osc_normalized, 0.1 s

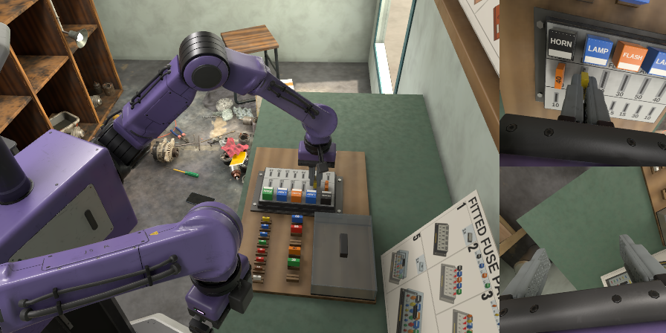R 489 2 293, 0 0 -100, 0 100 0, 94. L 435 534 82, 0 0 -100, -95 -32 0, 8. Base. Camera 701 -223 905, -39 61 -69, 88 47 -7

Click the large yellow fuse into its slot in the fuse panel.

[0.000, 0.000, 0.000, 0.000, 0.000, 0.000, -1.00, 0.000, 0.002, -0.013, 0.000, 0.000, 0.000, 1.00, 0.000, 0.000, 0.000]
